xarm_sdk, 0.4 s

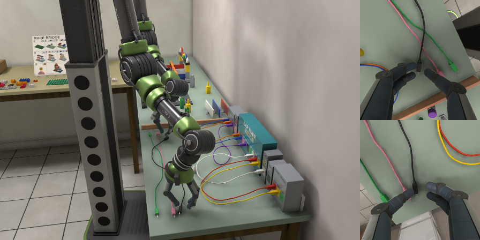R 291 -529 816, 9 -1 -100, 99 -14 9, 25, tips 0 -21 146, 12 21 146, -12 20 147. L 205 -60 827, 0 0 -100, -86 51 0, 16, tips 0 17 145, 12 -16 147, -12 -16 147. Base. Camera 306 -1333 1508, -2 90 -44, 100 2 -2
right.set_servo_cartesian([290.8, -529.0, 816.3, 174.6, -0.3, 81.9])
right.set_gripper_position(166)
right.move_thumb(0.0, -21.3, 145.6)
right.move_index(11.5, 20.5, 146.4)
right.move_middle(-11.5, 20.3, 146.5)
left.set_servo_cartesian([204.5, -59.9, 827.4, 179.9, 0.2, -120.9])
left.set_gripper_position(105)
left.move_thumb(0.0, 16.9, 145.4)
left.move_index(11.5, -15.6, 146.7)
left.move_middle(-11.5, -15.7, 147.0)
base.move(0.0, 0.0, 0.0)

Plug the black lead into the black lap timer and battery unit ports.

right.set_servo_cartesian([291.6, -529.6, 805.6, 174.2, -0.2, 82.0])
right.set_gripper_position(167)
right.move_thumb(0.0, -21.4, 145.5)
right.move_index(11.5, 20.6, 146.3)
right.move_middle(-11.5, 20.4, 146.5)
left.set_servo_cartesian([204.7, -60.0, 827.3, 179.9, 0.2, -121.0])
left.set_gripper_position(109)
left.move_thumb(0.0, 16.8, 145.3)
left.move_index(11.5, -15.5, 146.7)
left.move_middle(-11.5, -16.1, 146.7)
base.move(-0.2, -0.1, 0.0)
